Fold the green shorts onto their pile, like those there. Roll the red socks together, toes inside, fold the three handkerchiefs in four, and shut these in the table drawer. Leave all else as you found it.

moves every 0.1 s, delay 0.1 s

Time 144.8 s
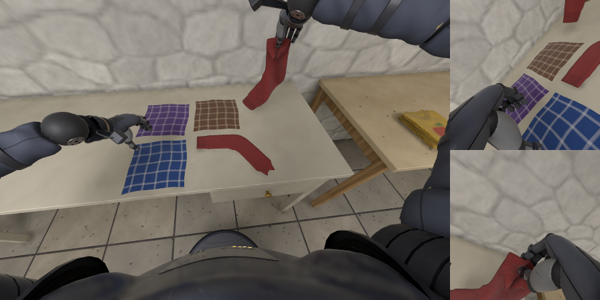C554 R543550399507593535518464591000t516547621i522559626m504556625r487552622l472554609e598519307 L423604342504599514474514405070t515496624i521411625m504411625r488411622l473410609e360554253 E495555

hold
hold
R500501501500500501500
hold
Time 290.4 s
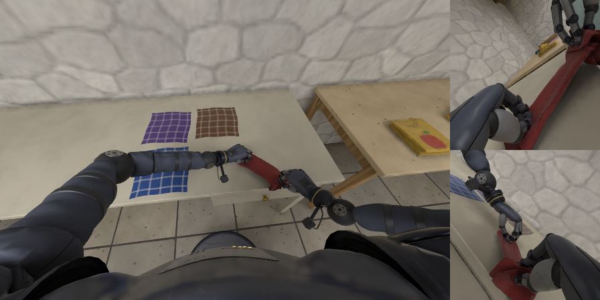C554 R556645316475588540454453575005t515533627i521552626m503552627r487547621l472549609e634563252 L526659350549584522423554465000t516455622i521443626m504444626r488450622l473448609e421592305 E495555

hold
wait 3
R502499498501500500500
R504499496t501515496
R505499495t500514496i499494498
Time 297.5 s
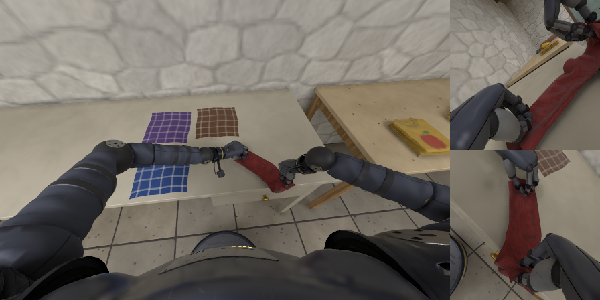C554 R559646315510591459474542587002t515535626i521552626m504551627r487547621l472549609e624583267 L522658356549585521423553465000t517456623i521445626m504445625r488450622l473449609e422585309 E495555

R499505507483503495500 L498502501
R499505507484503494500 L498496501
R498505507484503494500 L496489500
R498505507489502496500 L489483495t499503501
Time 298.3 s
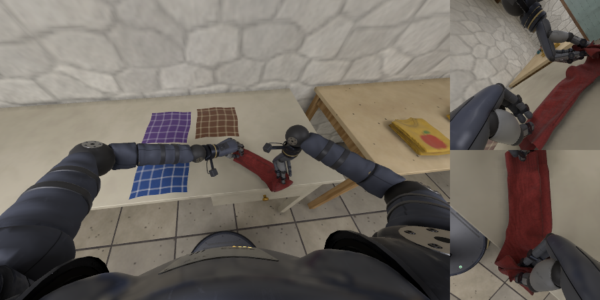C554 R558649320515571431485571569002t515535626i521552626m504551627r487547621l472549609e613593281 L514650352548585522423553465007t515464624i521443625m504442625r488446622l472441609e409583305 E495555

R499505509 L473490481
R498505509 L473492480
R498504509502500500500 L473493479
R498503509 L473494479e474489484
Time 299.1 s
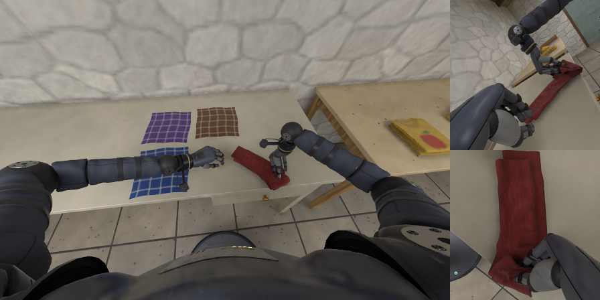C554 R557653328515572432484569571002t515535626i521552626m504551627r487547621l472549609e608596285 L491644336548585522423553465009t515465624i521442625m504441626r488441622l472439609e385580289 E495555

R501501500
hold
hold
R500500498507500501500
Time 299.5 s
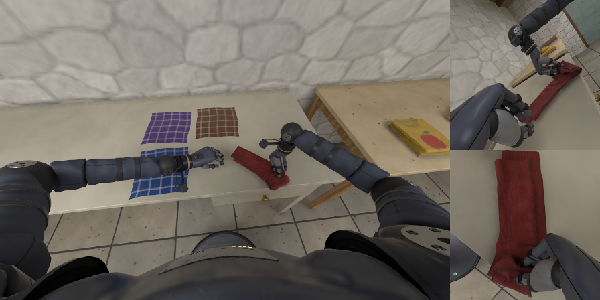C554 R557653328515572432484569571002t515535626i521552626m504551627r487547621l472549609e608596284 L491644336548585522423553465009t515465624i521442625m504441626r488441622l472439609e384579289 E495555

R501500497514499503500
R501500497517499504500 L500500499
R501500497518499505500
R500501496518499505500
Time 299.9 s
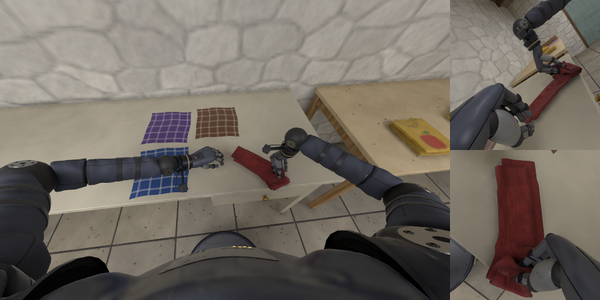C554 R557654327512585449481553583002t515535626i521552626m504551627r487547621l472549609e615593276 L491644336548585522423553465009t515465624i521442625m504441626r488441622l472439609e384579289 E495555

R500501497517499504500
R501501497517499504500
R501501496517499505500
R501501496517498505500
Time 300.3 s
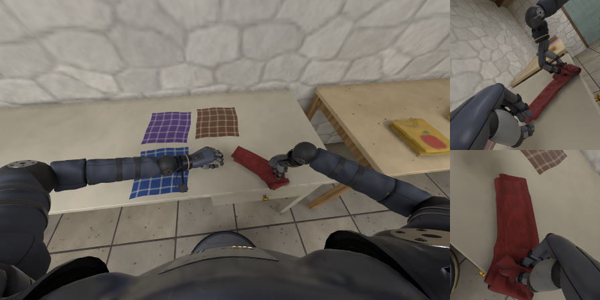C554 R557655327507596473477528593002t515535626i522552626m504551627r487547621l472549609e622588265 L491644336548585522423553465009t515465624i521442625m504441626r488441622l472439609e385579289 E495555

R501501497517498505500
R501502497517499505500
R501503496517499505500
R501503496517499505500
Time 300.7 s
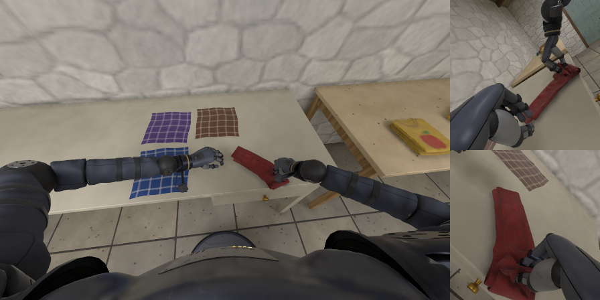C554 R557655327500600499474501596002t515535626i522553626m504551627r487547621l472549609e627584256 L491644336548585522423553465009t515465624i521442625m504441626r488441622l472439609e385579289 E495555

R501503497517499505500
R501502498514499504500t501516495i499493497m501496497r500502500l500502501
R501502499511500503500t501509497i499497498m500500497r500505500l500504501
R501502501509501502500t500500498i499505499m500507498r500507500l501508500
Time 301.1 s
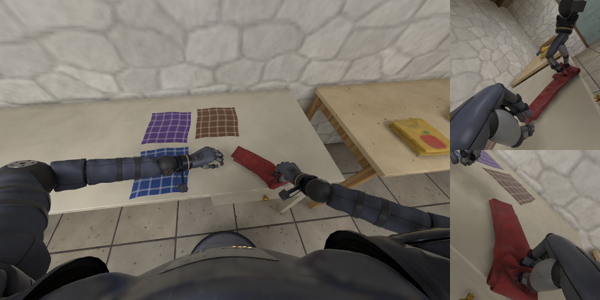C554 R557656326494598521472478594002t515536626i522553626m504552627r487548621l472550609e627584248 L491644336548585522423553465009t515465624i521442625m504441626r488441622l472439609e384579289 E495555

R500503501506501502500t500505498i500502499m500502498l500505500e498506491
R500502502504500501500t501498499i500510499m501508500r500508500l500510500
R501501502503500501500t501499499i500506498m501505500l500506500
R500501502502500500500t501493499i500509497m501509499r500509500l500507500
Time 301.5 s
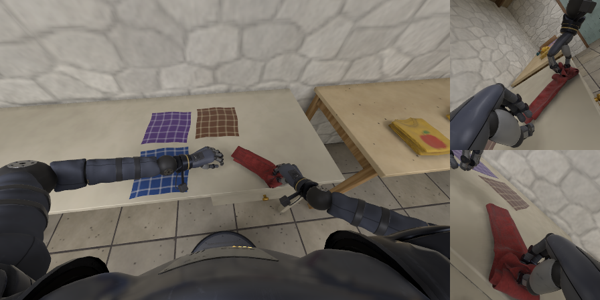C554 R557656327491595529473470591009t515536624i521560626m504559625r487557621l472560610e627586245 L491644336548585522423553465009t515465624i521442625m504441626r488441622l472439609e384579289 E495555

R499500502501500500500i500503499m500504499r500505500
R499499503t500491500i500503501m499504500r500506500l500506500
R500500503t500490500i500503502m499504501r500506500l500506500
R500500502t500490500m500503501
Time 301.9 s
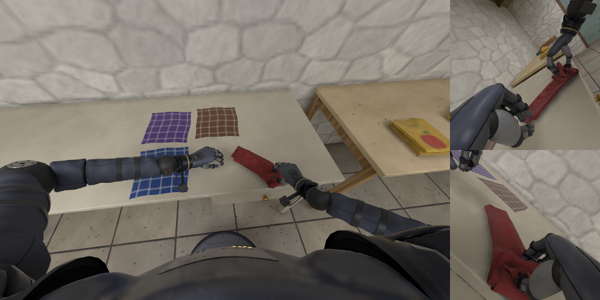C554 R557656328491595531473468591022t515529623i521566625m504565625r487565621l472567609e626587245 L491644336548585522423553465009t515465624i521442625m504441626r488441622l472439609e384579289 E495555

R499500502t500490500i500504500m500504500r500505500l500505500
R499500502t500492501
R499500503499500500500t500491501i500504500m500504500r500504500l500504500
R499500503
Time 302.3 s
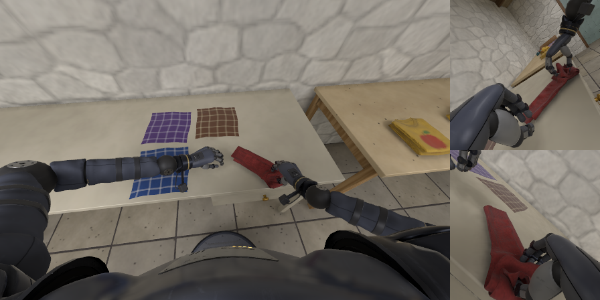C554 R556655329491595530473468591034t515521623i521570625m504570625r487571621l472573609e626587246 L491644336548585522423553465009t515465624i521442625m504441626r488441622l472439609e384579289 E495555

R500500502499500499500t500494501
Rt500496501
R500501500t500497501
Rt500498501
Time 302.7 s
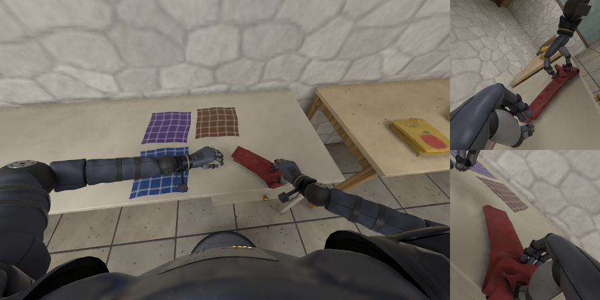C554 R556655330492595529473470591040t515518624i521572625m504572625r487573621l472574610e626587247 L491644336548585522423553465009t515465624i521442625m504441626r488441622l472439609e384579289 E495555

Rt500499501
hold
Rt500500501
R500500501501500501500m500501500l501501500
R499497504504499502500t499500500
R498496505507499502500t500500499
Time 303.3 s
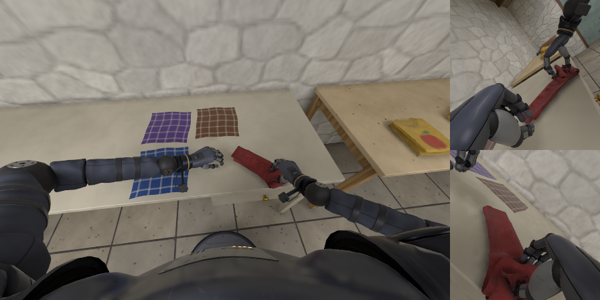C554 R556654330491595531473467591039t515519625i521572625m504573625r487573621l473575610e626587246 L491644336548585522423553465009t515465624i521442625m504441626r488441622l472439609e384579289 E495555

R498495505509499503500t500501499
R498493504508498503500t500501499
R498492503506498502500t500502500
R499492502504498501500
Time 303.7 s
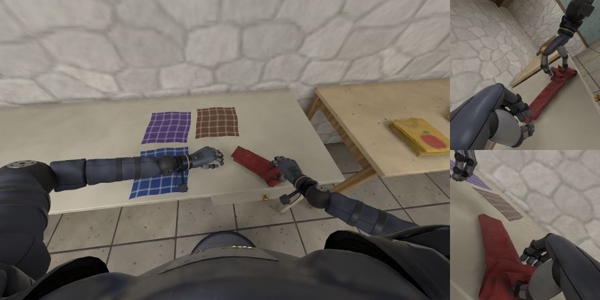C554 R555651332486590541472457586038t515520624i521572625m504573625r487573621l473575610e624590241 L491644336548585522423553465009t515465624i521442625m504441626r488441622l472439609e384579289 E495555

R500491501502498501500
R500490499501498500500
R500490497500498500500
R500493497
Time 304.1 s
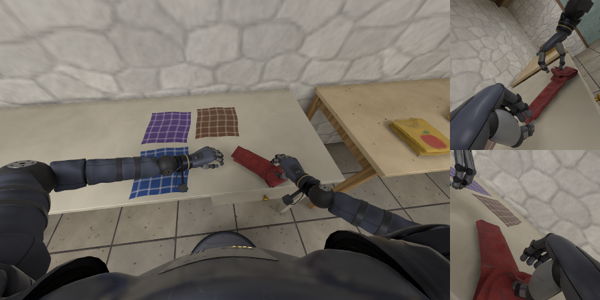C554 R555647332485589542470455584037t515521624i521572625m504573625r487573621l473575610e626587241 L491644336548585522423553465009t515465624i521442625m504441626r488441622l472439609e384579289 E495555

R500496499
hold
hold
hold
hold
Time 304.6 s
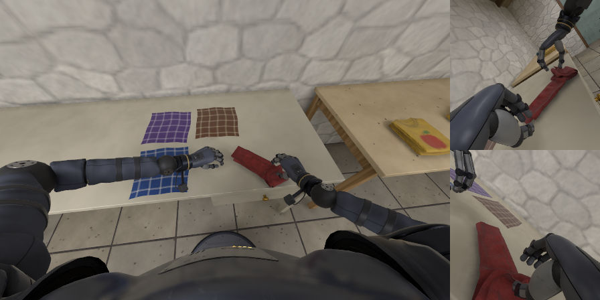C554 R555646332484589542469455584037t515521624i521572625m504573625r487573621l473575610e627586242 L491644336548585522423553465009t515465624i521442625m504441626r488441622l472439609e384579289 E495555

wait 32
R503500493501499500500
R506501486502498500500t500499500i500501500r500501500
R506501483502498501500
R505501483503498502500t500498500i500502500m500502500r500502500l500502500e497499475
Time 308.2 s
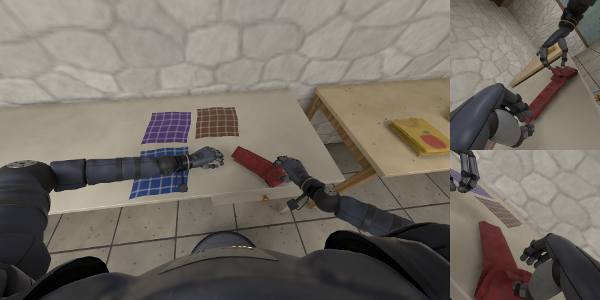C554 R557647327483588544468453582038t515520624i521573625m504573625r487574621l473575610e627584236 L491644336548585522423553465009t515465624i521442625m504441626r488441622l472439609e384579289 E495555

R505503484505498503500e490508464
R505506485507498503500t500497500i500504500m500504500r500504500l500504500
R505509487507499502500t500497500
R505512489506499502500i500502500
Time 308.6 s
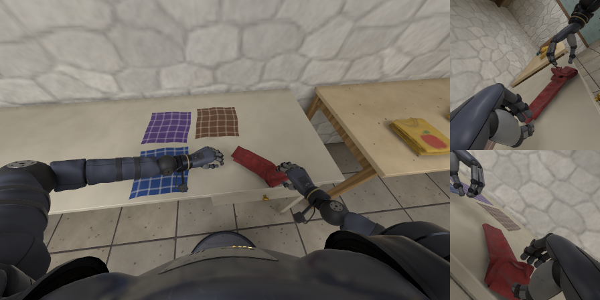C554 R558648321479583551467445577044t515518624i521577625m504577625r487577621l473579610e617592216 L491644336548585522423553465009t515465624i521442625m504441626r488441622l472439609e384579289 E495555

R504515492505500502500t500498500i500501500m500501500r500501500l500502500
R503517494503500502500m500501500
R500517497
R499517499500500500500t500501500m500499500l500499500
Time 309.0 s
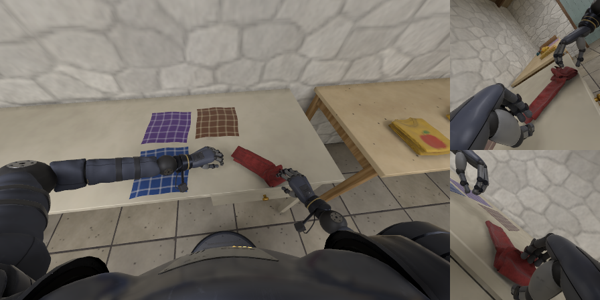C554 R560655318476580555468440574047t515516624i521577625m504578625r487578621l473581610e595606202 L491644336548585522423553465009t515465624i521442625m504441626r488441622l472439609e385579289 E495555

R500517500498500499500t500501500m500499500
R500516499497500498500t500503500i500498500m500498500r500498500
R499511499500501500500t500504500m500499500r500494500l500494500
R498506498505501503500t500501500m500498500r500499500l500500499
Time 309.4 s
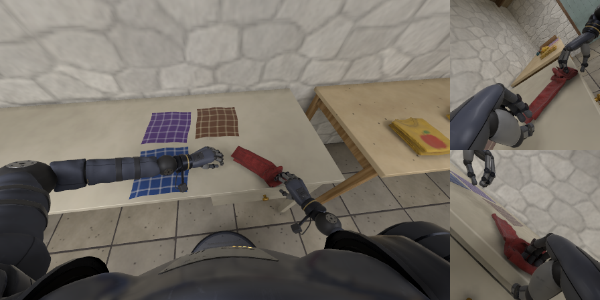C554 R559662318477581554468442575044t515519624i521577625m504577625r487576621l473578610e590609202 L491644336548585522423553465009t515465624i521442625m504441626r488441622l472439609e384579289 E495555

R497504496509502504500t500502500m500499500r500496500l500495500
R496503496510502504500t501506499i500496500m500497500
R497503496510503504500t500504500i500495500m500495500r500496500l500496500e460510497
R497503496511503505500t500504500i500495500m500495500r500495500l500496500e469507499
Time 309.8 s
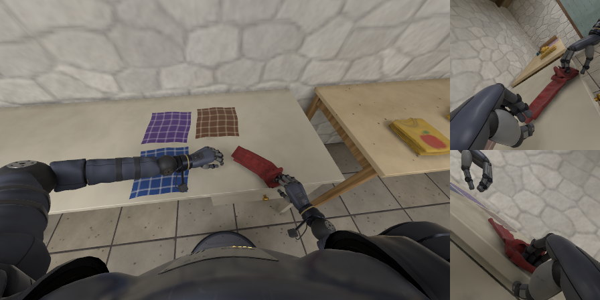C554 R558662317475571565474430566037t515523624i521575626m504575625r487572621l473574609e569616199 L491644336548585522423553465009t515465624i521442625m504441626r488441622l472439609e385579289 E495555

R497502495511503504500t500502500i500495500m500495500e475505500
R497501495510503503500t500503500i500494500m500494500r500495500l500496500e482503500
R498501496507503503500t500503500i500494500m500494500e487502500
R498500497505503502500t500503500i500494499m500494499r500495500l500496500e490501500
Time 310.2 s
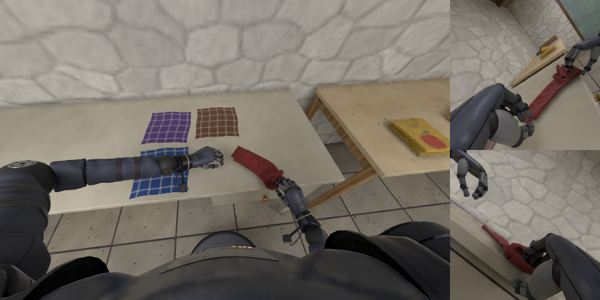C554 R557662316474560576481420556029t515526624i521570626m504570626r487567622l472569609e560618199 L491644336548585522423553465009t515465624i521442625m504441626r488441622l472439609e385579289 E495555

R498500497504503501500t500504500i500493499m500494499e493499498
R498500497502503501500t500501499i500497499m500498499r500496500l500496500
R499500498501502501500t500505498i499496499m501498499r500496500l500496500
Rt500499500i499500500m501500500r500498500l500498500
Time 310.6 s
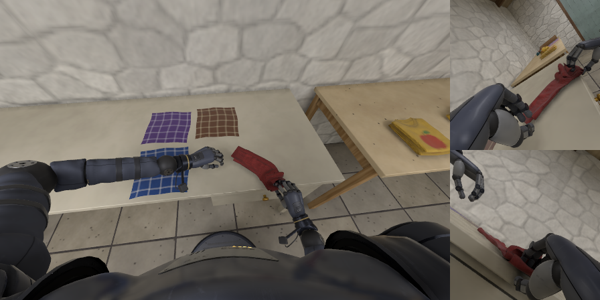C554 R556662315477556580484417554022t516530623i521566625m504567625r487563622l472564609e557617198 L491644336548585522423553465009t515465624i521442625m504441626r488441622l472439609e384579289 E495555

Rt500503500i500498500m500499500r500498500l500499500
Rt500506499i500496499m500498499
Rt501509498i500494499m500497499
Rt500507498i500495499m500497499l500499500
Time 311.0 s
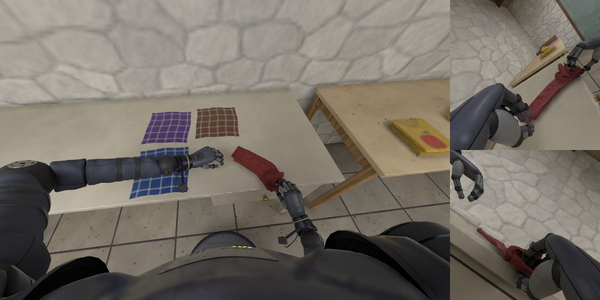C554 R556662315477556580485417553015t516535623i521564625m504566624r487563622l472564609e557617198 L491644336548585522423553465009t515465624i521442625m504441626r488441622l472439609e384579289 E495555

Rt500502500m500498500r501498499
Rt500500501i500498499r501497499l500499500
R500501500m500498500l500499500
Ri500497500r500497500l500499500
Rt500501500m500498500l500499500
Rm500497500r500497500l500499500
Rt500502499i500496499r500497499l500498500
R500500500498500499500m500497499r500496499e508498497
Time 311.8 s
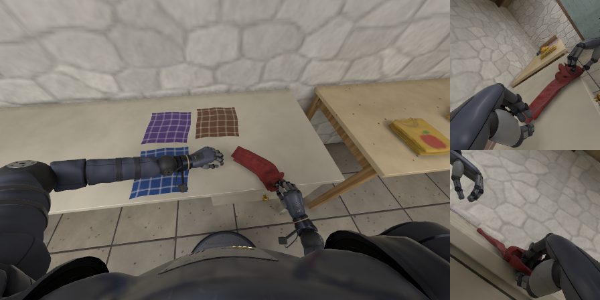C554 R556661315477555580485417553012t516536623i521563625m504564625r487561622l472561609e557617198 L491644336548585522423553465009t515465624i521442625m504441626r488441622l472439609e385579289 E495555

R500498500496500498500t500503499e514495494
R500497501494500498500
R500497501493500499500e519492494
R500497500495500499500
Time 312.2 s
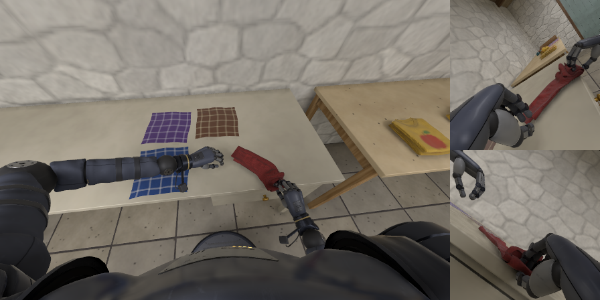C554 R556660315478562575482422560010t516537623i521562625m504562625r487558622l472560609e564615196 L491644336548585522423553465009t515465624i521442625m504441626r488441622l472439609e384579289 E495555

hold
Rt499499500i500499500m500499500
hold
hold
R501494500493499498500
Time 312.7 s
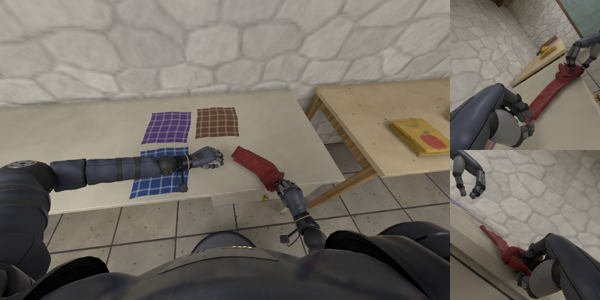C554 R556660315478564574482423561011t515536623i521561625m504562625r487558622l472560609e565614195 L491644336548585522423553465009t515465624i521442625m504441626r488441622l472439609e385579289 E495555

R501489501486498496500t500501500
R501487501484497495500
R500487501484497494500i500499500
R499488501484497494500t500502500i500498500l500499500
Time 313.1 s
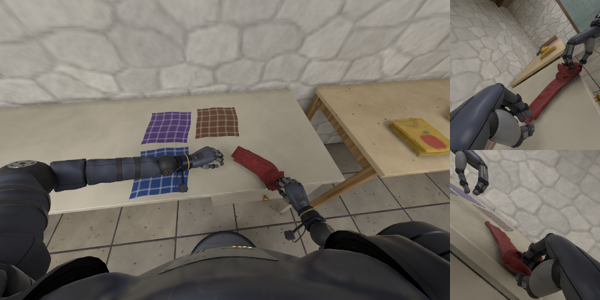C554 R556656314481580557474440576010t515536623i521561625m504561625r487557621l472560609e592604198 L491644336548585522423553465009t515465624i521442625m504441626r488441622l472439609e384579289 E495555

R500489502483498495500
R500490502483498494500t500503499i500498499m500499500r500499500
R500489501484498493500t500504499i500497499m500498500l501499500
R500489501484498493500t500505499i500497499r500499500
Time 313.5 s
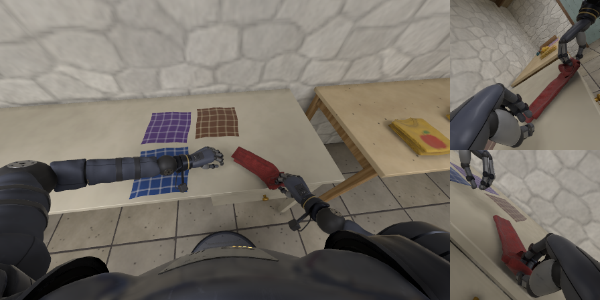C554 R556652314487593535468463587007t516538623i521559625m504560625r487557621l472559609e622587221 L491644336548585522423553465009t515465624i521442625m504441626r488441622l472439609e384579289 E495555

R500490501484498493500t500506499i499496499m500498500
R501492501484498493500t501507498i499495499m500498499r500499500l500499500
R501493501483498493500m500497499
R501495502483499493500r500498500l500498500
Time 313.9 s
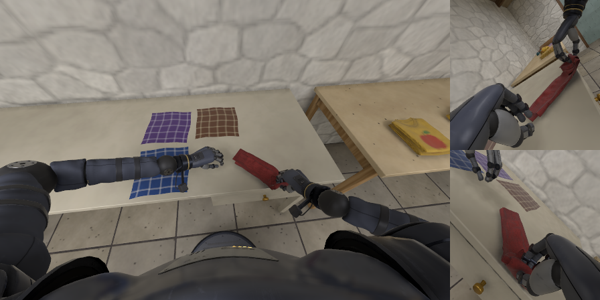C554 R557648313496599511463489592005t516539623i521559625m504559624r487556621l473557609e631575244 L491644336548585522423553465009t515465624i521442625m504441626r488441622l472439609e384579289 E495555

R500497502484499493500t501507498
R498499502484498493500t500506499m500498500
R497500503483498493500t500502499i500497499m500499500
R497501504483499493500t500502499r500499500l500499500
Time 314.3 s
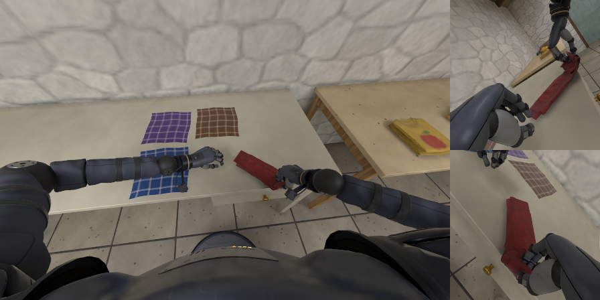C554 R557648314507599486461515591005t515538624i521559625m504558625r487554621l473556609e629580253 L491644336548585522423553465009t515465624i521442625m504441626r488441622l472439609e384579289 E495555

R498501504484499493500
R497501504484499493500
R497500504484499493500m500499500
R497501504484498493500
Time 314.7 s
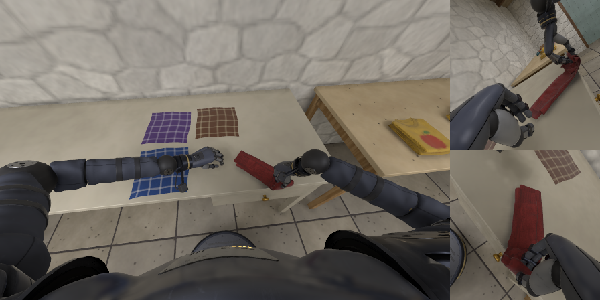C554 R556648314517591463463541583006t515537624i521558625m504558625r487553621l473555609e621591263 L491644336548585522423553465009t515465624i521442625m504441626r488441622l472439609e384579289 E495555

R497502505484498493500
R497502505484499492500
R497501506485499492500
R496503507489498494500
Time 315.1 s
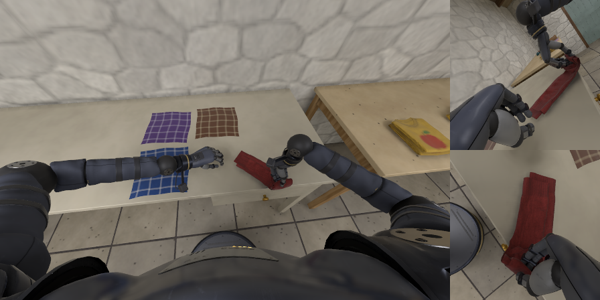C554 R556648316528577443467563570006t515537624i521558625m504558625r487553621l473555609e612598275 L491644336548585522423553465009t515465624i521442625m504441626r488441622l472439609e384579289 E495555

R495505509492496496500
R494506510495496497500
R494506510497497498500
R494506510499497499500
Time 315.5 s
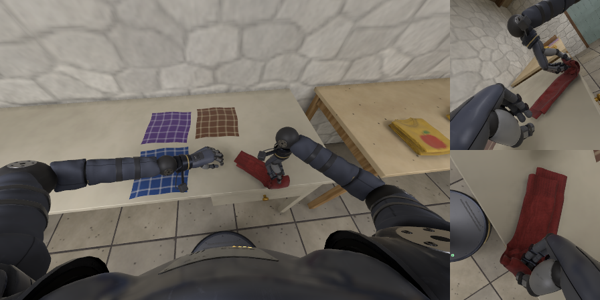C554 R554650320534570438466571562006t515537624i521558625m504558625r487553621l473555609e605601282 L491644336548585522423553465009t515465624i521442625m504441626r488441622l472439609e384579289 E495555

R493505510501496501500
R494505510502496501500
R495505509502496501500
R497503506
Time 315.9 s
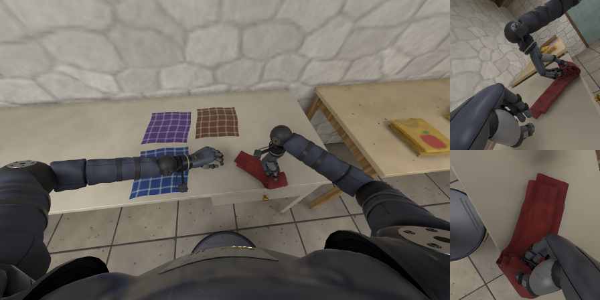C554 R551653324537572441462570561006t515537624i521558625m504558625r487553621l473555609e602602285 L491644336548585522423553465009t515465624i521442625m504441626r488441622l472439609e384579289 E495555

hold
hold
hold
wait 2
R500500499506501504500
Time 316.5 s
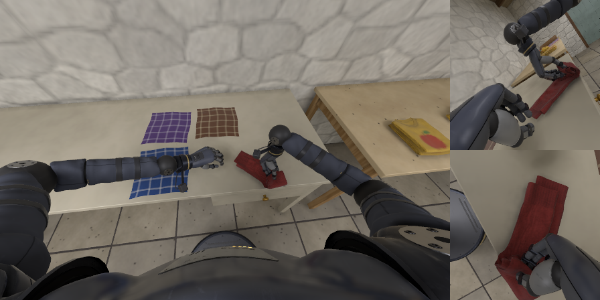C554 R551653325537572441462569561006t515537624i521558625m504558625r487553621l473555609e601602285 L491644336548585522423553465009t515465624i521442625m504441626r488441622l472439609e384579289 E495555

R501499498512501508500
R503499497514501509500
R503499497514501509500
R502500497514501509500
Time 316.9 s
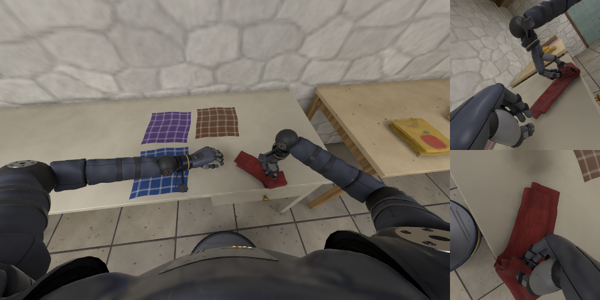C554 R551653325528584454456554572006t515538623i521558625m504558625r487553621l473555609e610600276 L491644336548585522423553465009t515465624i521442625m504441626r488441622l472439609e384579289 E495555

R501500497514501509500
R501500497514502509500
R502501497514502509500t500504499
R502501497515501508500t500503500
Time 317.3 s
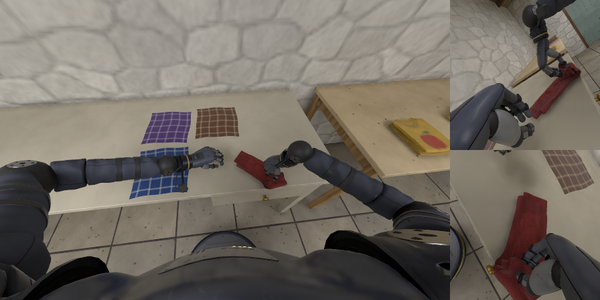C554 R551653324515595473452531582005t515538623i521558625m504558625r487553621l473555609e618596264 L491644336548585522423553465009t515465624i521442625m504441626r488441622l472439609e385579289 E495555

R502501497515500508500t500504499i500497499
R502501497514500509500
R502501498514500509500
R501501498514500509500t500502500
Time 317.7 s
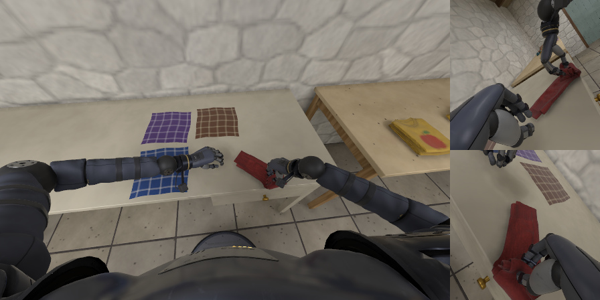C554 R551654324503600495450506586005t515538623i521558625m504558625r487553621l473555609e624590254 L491644336548585522423553465009t515465624i521442625m504441626r488441622l472439609e385579289 E495555

R501502497514500509500t500504499
R501503497515500509500t501505498i500496499m500498499
R502503497514500508500t501506498i500495499
R501502498512500507500t501507498m500497499
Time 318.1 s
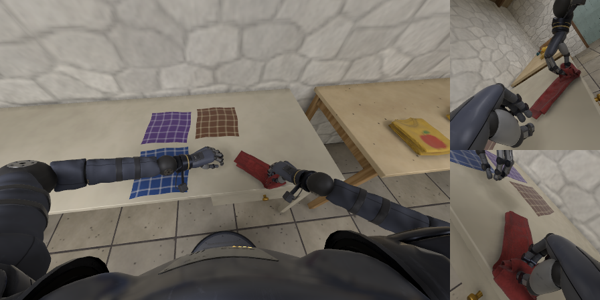C554 R551654324490598516450481585005t515539623i521558625m504558625r487553621l473555609e625588242 L491644336548585522423553465009t515465624i521442625m504441626r488441622l472439609e384579289 E495555

R500502500509500505500
R500502501506501504500t501504499i500496499m500498500r500501500l500501500
R500502501505501503500t500498500i500500499m500502500r500506500l500506500
R500502501504500502500t500494501i500503500m500503500r500508500
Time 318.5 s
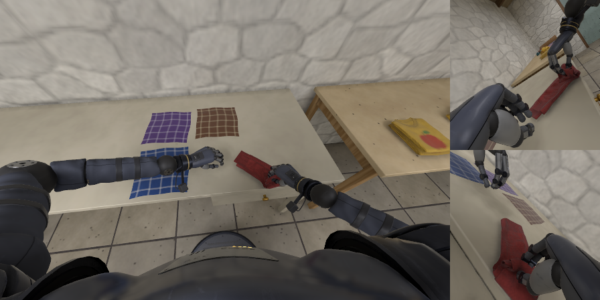C554 R551654324483594528453467582005t515539623i521558626m504558626r487554621l473556609e623592235 L491644336548585522423553465009t515465624i521442625m504441626r488441622l472439609e384579289 E495555

R500501502503500501500t500493501m500503500r500507500l500506500
R499501502502500501500t500491501i500505500m501504500r500506500l500507500
R499501502t500491501
R499501502t500489501i500504500m500504500r500504500l500505500
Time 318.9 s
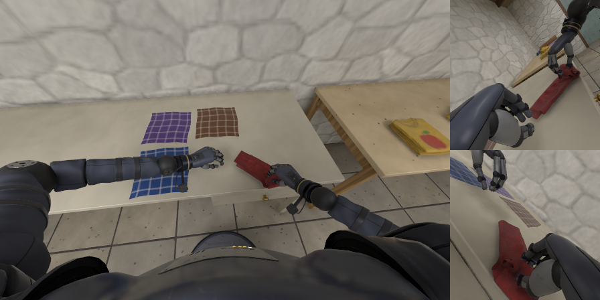C554 R551654325481593532453462580015t515533624i521563625m504563626r487563621l472565609e622593233 L491644336548585522423553465009t515465624i521442625m504441626r488441622l472439609e384579289 E495555

R499500502t500489501m500503500r500504500l500504500
R499500502t500488500i500503500m500504500r500504500l500504500
R499501502t500490500i500503500m500504500r500504500l500504500
R499501503t500490500i500504500m500504500r500504500l500504500
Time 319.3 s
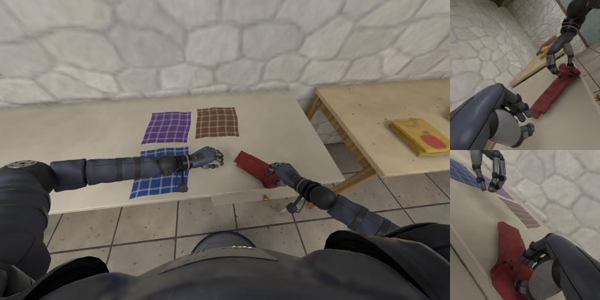C554 R550654325481593532453462580029t515523624i521567625m504567626r487568621l472570609e622593234 L491644336548585522423553465009t515465624i521442625m504441626r488441622l472439609e384579289 E495555

R499500503t500490500i500505500m500505500r500505500l500505500
R499498503502500501500
R498496503503500502500t500493501i500503500m500503500r500503500l500503500
R499493502504501503500
